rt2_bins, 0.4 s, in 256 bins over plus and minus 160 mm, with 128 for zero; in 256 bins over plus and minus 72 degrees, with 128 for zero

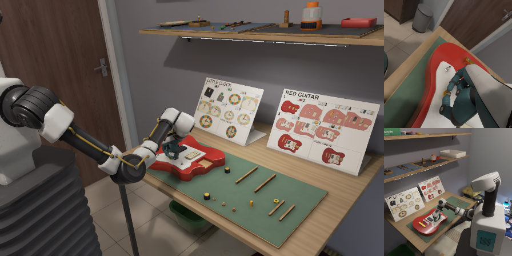R 499 -293 839, 0 -1 -100, 37 93 -1, 5, tips 19 32 107, 18 60 108, 7 45 63, -10 43 56, -22 41 51. Base. Camera -480 -915 1504, 81 42 -41, 43 -90 -8

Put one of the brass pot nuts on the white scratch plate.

0 128 128 128 129 128 45 255 128 131 126 128 126 127 128 128 128 128 128 128 128 128 128 128 128 128
